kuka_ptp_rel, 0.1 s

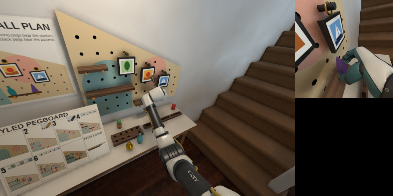R joints 49 17 74 -21 -70 99, 694 -468 221, 74 0 -67, 0 -100 0, 32, tips 15 23 124, 24 68 125, 6 71 126, -10 43 56, -22 41 51. Torso joints 248. Base. Head -30 27. Camera 133 -49 645, 71 -44 -55, -49 -87 6

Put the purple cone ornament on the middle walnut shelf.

PTP_REL {A1 0.43, A2 -0.25, A3 -1.60, A4 -0.44, A5 1.13, A6 0.46}
GRIP(17.2)
